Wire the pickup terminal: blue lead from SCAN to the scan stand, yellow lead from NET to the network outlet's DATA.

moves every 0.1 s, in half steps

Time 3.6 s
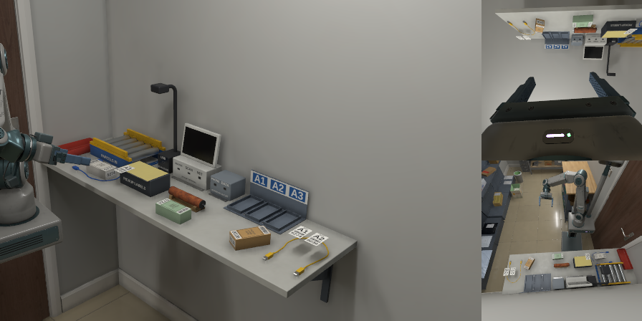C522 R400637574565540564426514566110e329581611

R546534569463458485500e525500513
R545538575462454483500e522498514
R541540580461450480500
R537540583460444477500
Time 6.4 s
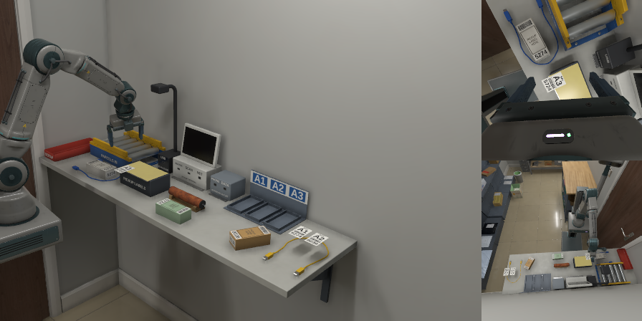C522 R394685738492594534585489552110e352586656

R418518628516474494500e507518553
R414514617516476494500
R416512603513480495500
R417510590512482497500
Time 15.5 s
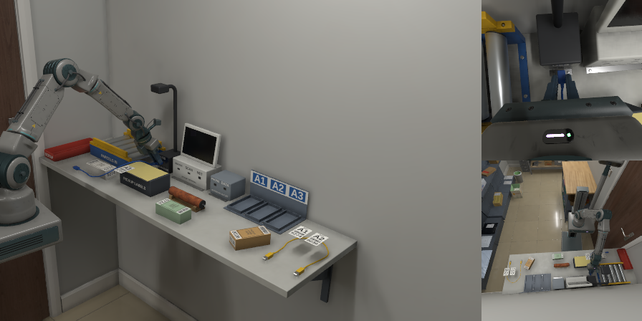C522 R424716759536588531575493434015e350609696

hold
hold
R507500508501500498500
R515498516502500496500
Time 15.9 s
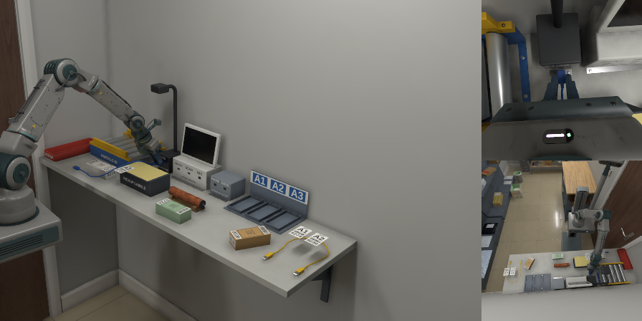C522 R424716759536588532575493434015e351609696

R519498522503500497500
R520498524506500496500
R519498522507500494500
R514498517
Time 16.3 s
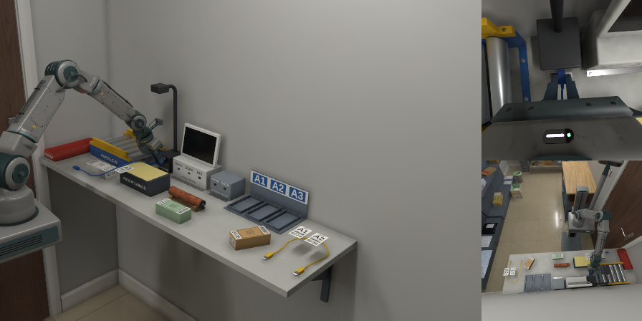C522 R425716761536588532575494434015e352610697

R506498507502500496500
R497500497500500500500
R494500493
R494500493498500499500
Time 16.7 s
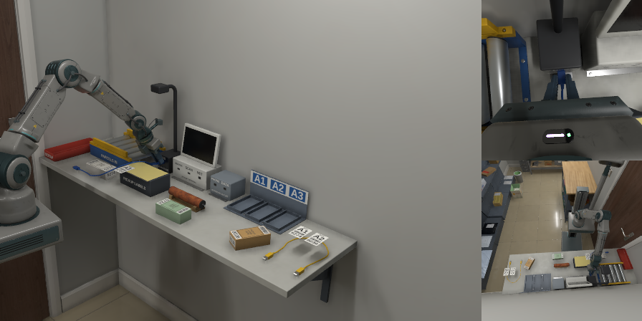C522 R425716761536587533575494434015e352609696

hold
hold
R494500493499500502521
hold
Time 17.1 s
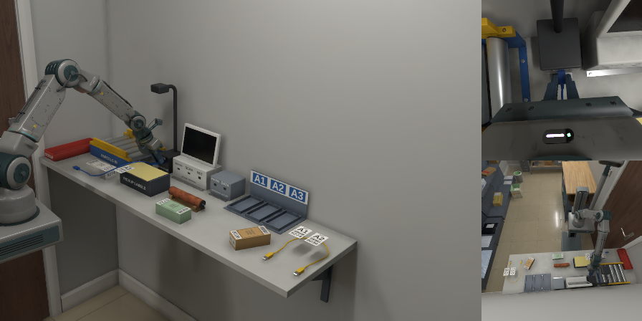C522 R425716761536587533575493434020e352609696

R494498493497500501500
hold
hold
R497490497
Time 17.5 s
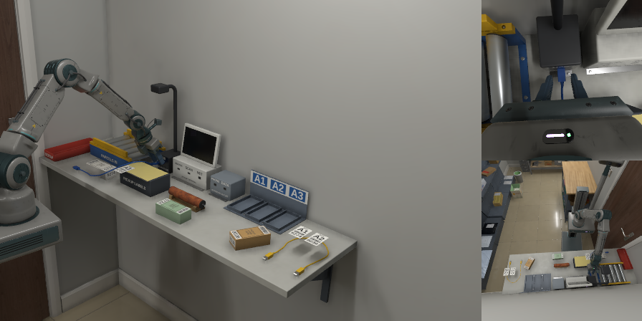C522 R424716760536588532575493434036e351609696

R490474493
R476456489500498500500
R462446483497496501500
R447448482495484502500
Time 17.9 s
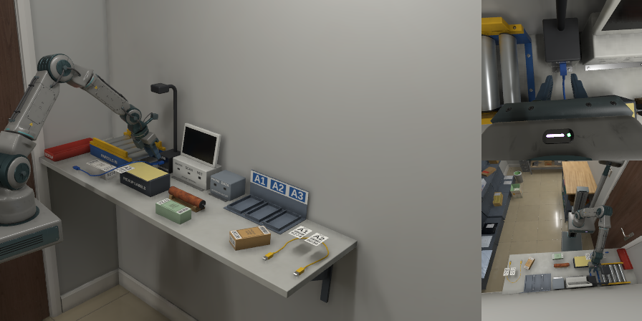C522 R420708757535588532576493435036e346603692

R436456486489474504500
R437470489487468505500
R437482493487466505500
R439488494489464504500
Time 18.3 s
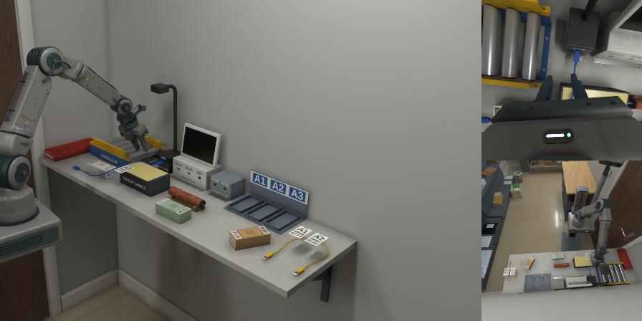C522 R406701755526591531588491454036e342596684

R438492496489464504500
R437494498491464505500e490488482
R436498500491464505500
R438500501493464506500
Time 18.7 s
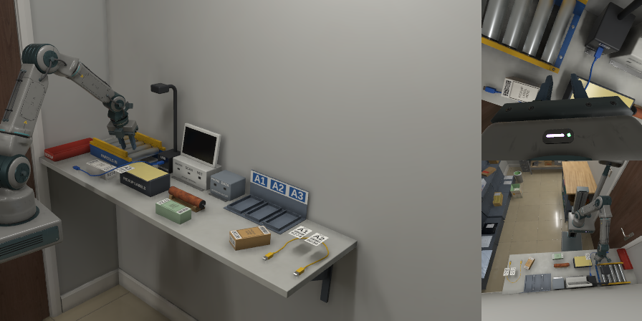C522 R393699755515594530598491480036e340593680

R438500501496464505500
R438504501496464505500
R437504502496464505500
R437502504498464505500
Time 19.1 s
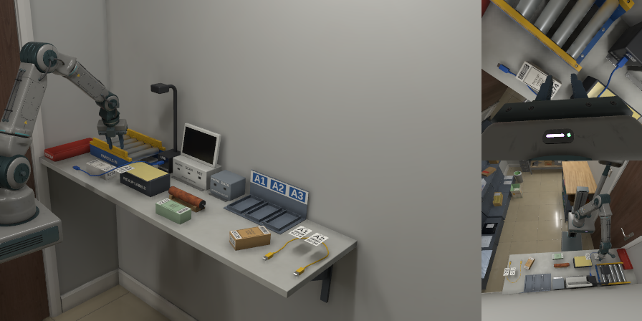C522 R379700755504595529600494507036e340592677

R437502502498464505500
R438502501499464506500
R437502502499462506500
R437502502502464505500
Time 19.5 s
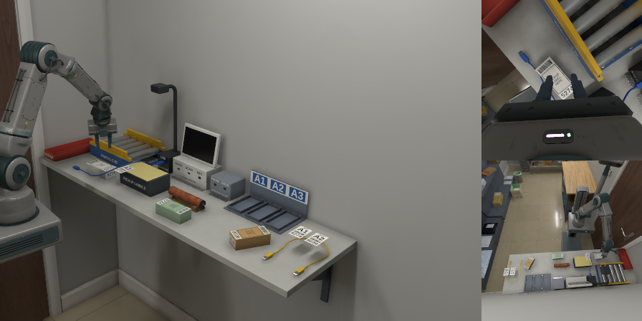C522 R366700755492596528594498533036e341591675

R437502502504464506500
R437504502504464506500
R438506505504464506500
R438512507506464507500
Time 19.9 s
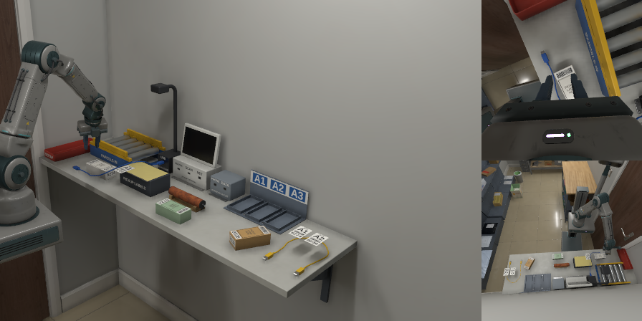C522 R353701756481594527582501557036e342591675

R439516508506464505500
R440524510506466505500
R442528516508470506500
R454528514505482504500
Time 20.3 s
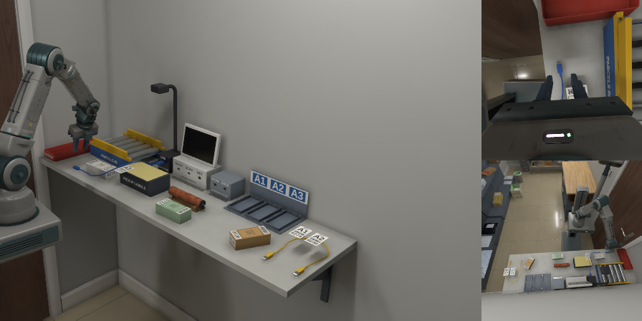C522 R341705758472592525567500574036e345594678

R469522510504492502500
R484512506502498501500
hold
R500498500
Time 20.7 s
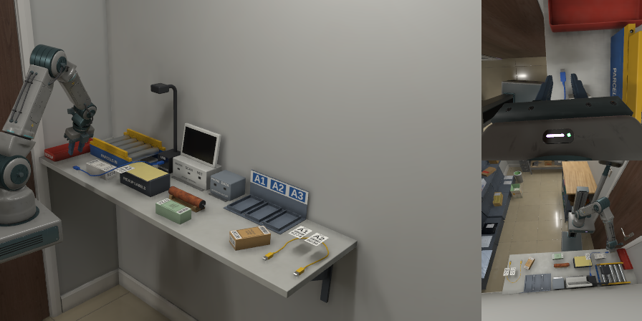C522 R336709760468591526563500578036e346595681

hold
hold
hold
R502516501
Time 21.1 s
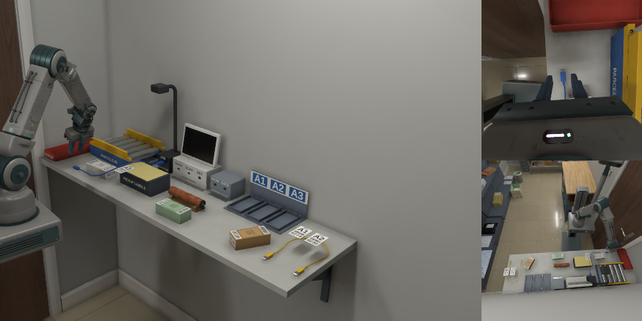C522 R336709760469591526563500578036e346595681

R502534501
R502556501
R500566500
R501562498
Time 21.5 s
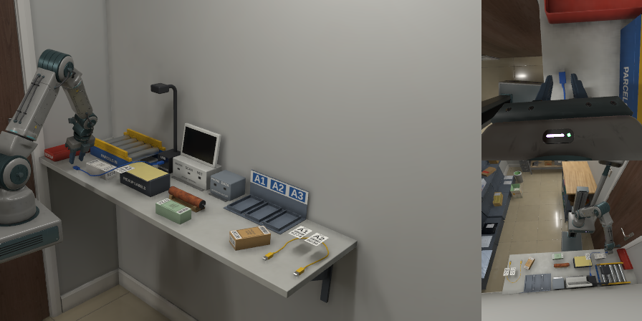C522 R336721760468591525563500578036e350600686

R503548499
R501532498e503516519
R500520500e496510514
R498510499e499504508
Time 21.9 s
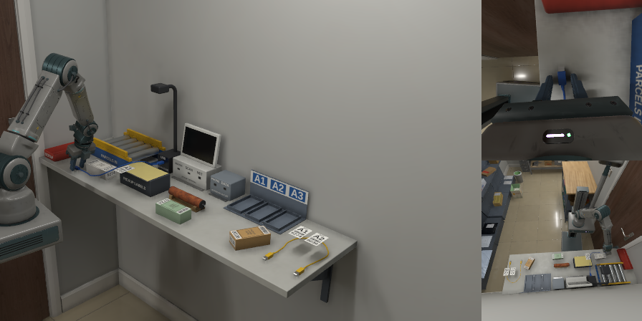C522 R336727760468591525563500578036e352604690

R500504500e501502503
hold
R500502500498500499464
hold
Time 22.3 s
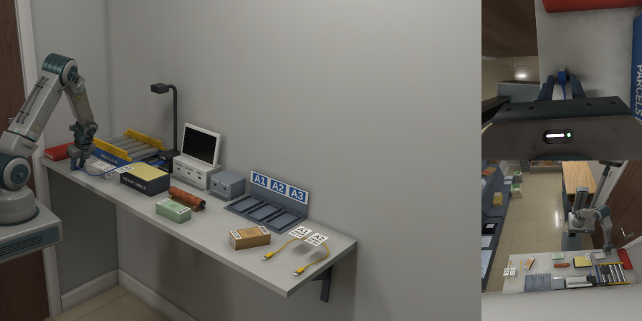C522 R336727760469592525563500578017e351605691

hold
hold
R500498500
R502486501
R503468499
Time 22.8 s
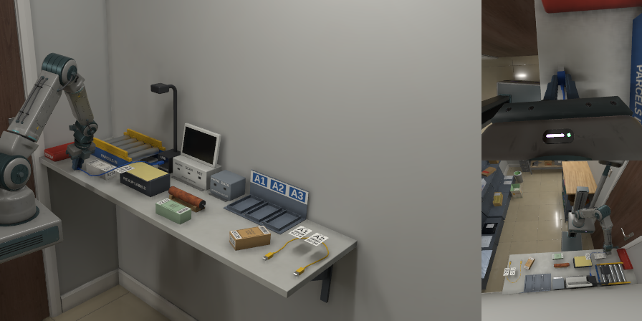C522 R336727760469592525563501578015e351604690

R510442498502502496500
R518422495503504493500
R527416495505510485500
R534422493506518476500
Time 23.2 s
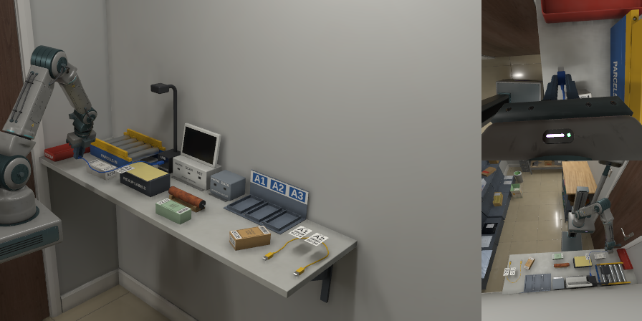C522 R340712759475593528566495575015e344595681

R537430495508524473500
R543438493508526473500
R547442493509528475500
R549444489510530478500
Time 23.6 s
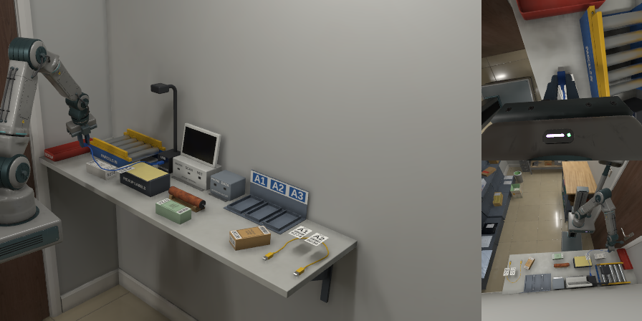C522 R348698758499593536576477561015e332587671

R558442483506532487500
R572440476503536497500
R584446470503538503500
R589456464502538505500
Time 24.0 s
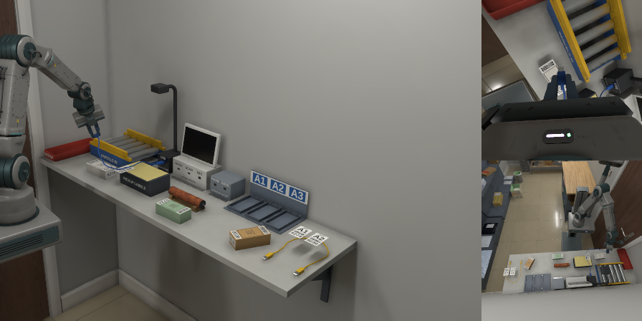C522 R361687754512592538586471542015e328584662

R593468459501538507500
R596476458502538505500
R597484456502538505500
R597488456502538505500
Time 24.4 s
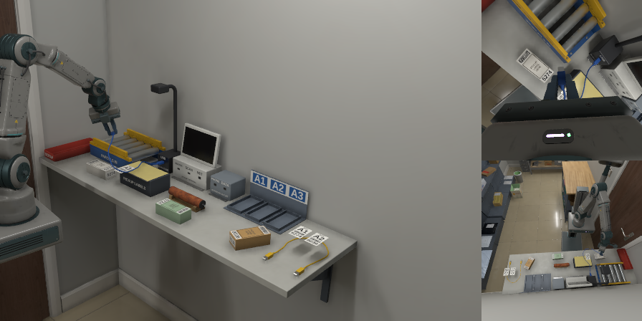C522 R383680744519592535596476513015e331583659

R597490456504538506500
R598490454505538504500
R596490453503536503500
R597492456503536503500
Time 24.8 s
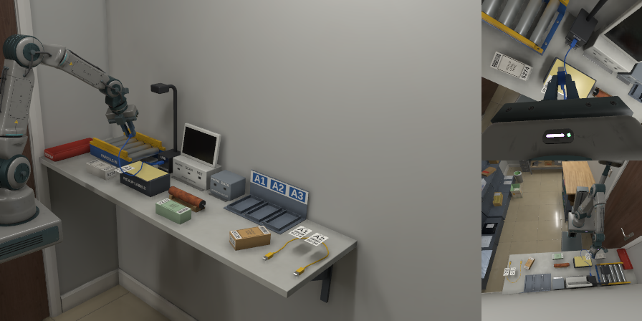C522 R404678735524592531597479485015e336583659

R598502459505538504500e524512524
R598514463507538503500
R594532472507538503500
R591550480508538506500
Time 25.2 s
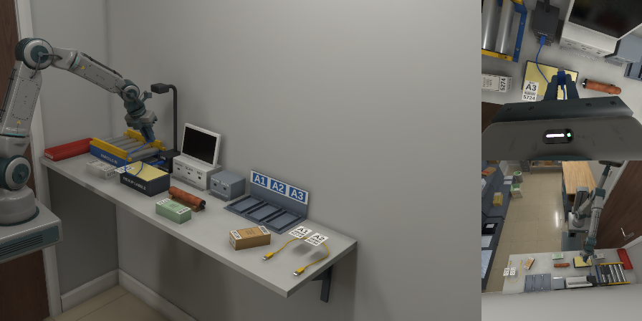C522 R424681727530591528589484458015e343587666

R580566492510536507500
R567576502512532508500
R558586509511526509500
R554592511510518511500
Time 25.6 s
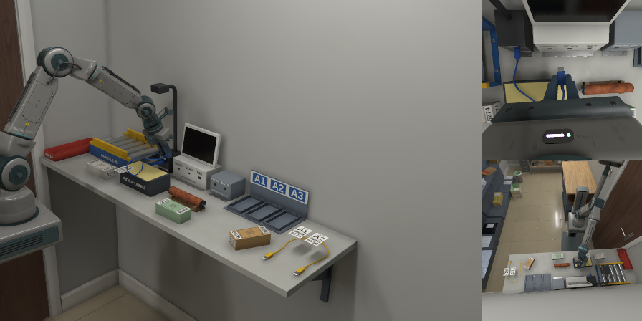C522 R439697727530591527577493437015e356596675

R553592513509508509500
R547584513506502507500
R535562509
R521540507
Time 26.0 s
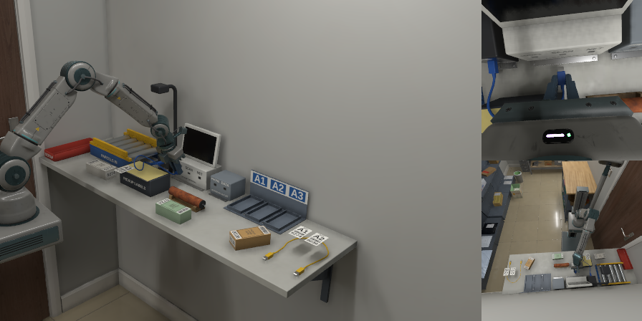C522 R449714729526592530575500434015e371607680

R509520504
hold
hold
hold
hold
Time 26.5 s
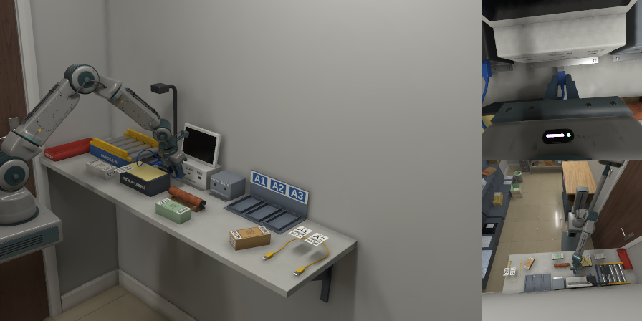C522 R450717729526592530575500434015e372609680

R511498509
R520498518502500501500
R519502517
R510506511
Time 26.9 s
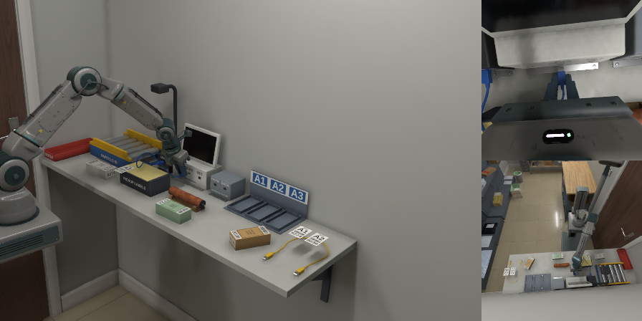C522 R453717732526592530575501434015e374611682

R507504508
R507504508
R509502509501500498500e500508509
R510498511e500508509
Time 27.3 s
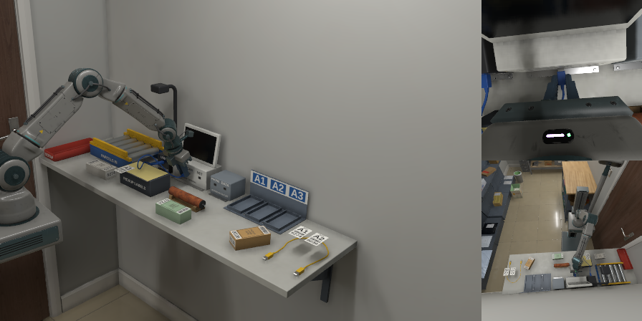C522 R454718733526592531575501434015e375613683

R514498517503500497500e503508508
R518498519
R519498522504500495500
R517498521505500494500
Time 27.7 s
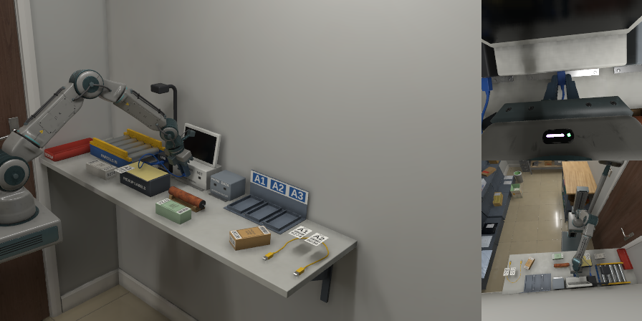C522 R455718735526592531575501434015e375615685

R519498522
R518498519
R511498509504500495500
R502498501501500498500
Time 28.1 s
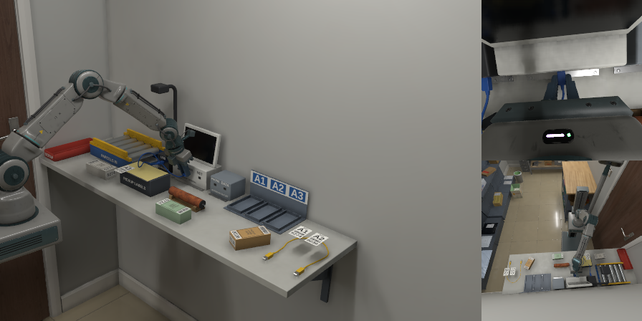C522 R455718735526592531575501434015e375614684

R499500497
R497500497
R497500497500500500500
hold
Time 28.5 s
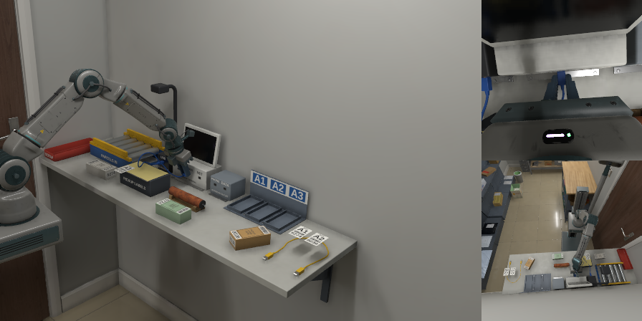C522 R455718735526591531575501434015e375613684

hold
R496498498500500500521
hold
hold
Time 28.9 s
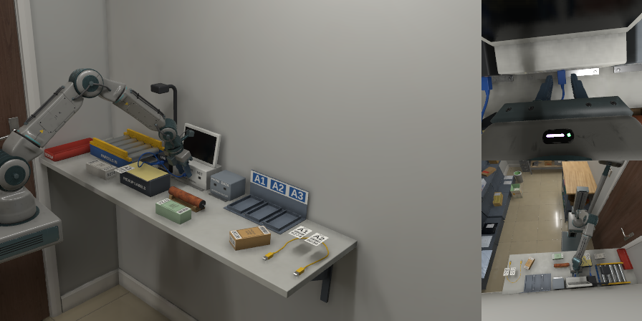C522 R455717734527591531575501434036e375613684

hold
hold
R497488497
R494474493
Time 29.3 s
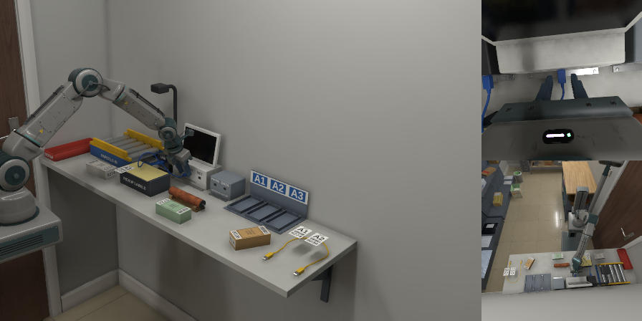C522 R455716734526591531575501434036e374613683

R491452487
R486436483499504502500
R482428481502516505500
R481432483506526507500
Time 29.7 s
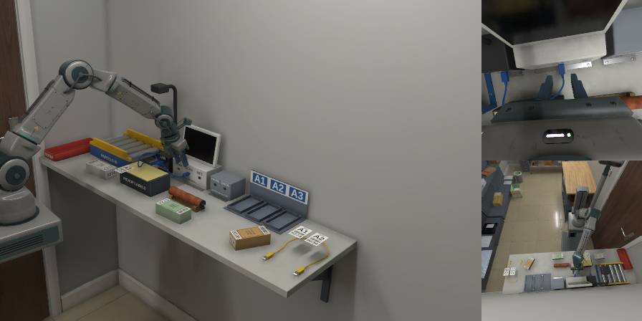C522 R452702730527592530570503429036e368605680

R479440484509532509500
R474444484508534510500
R467450485508536510500
R462454487508534510500
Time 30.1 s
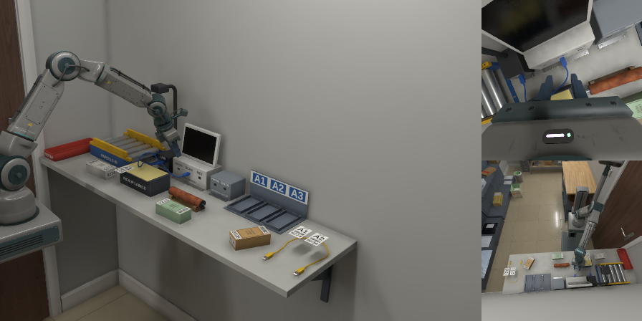C522 R445691727528591529549513414036e359598677

R456460486508534510500
R453464487507534508500
R448466489507534508500
R448468489509534509500
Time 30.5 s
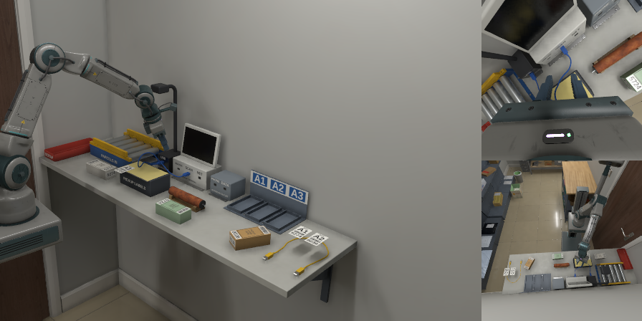C522 R435683725530591528525521405036e348592674

R450470488509532509500
R452472489507530508500
R459476493504520506500
R469482495503510503500
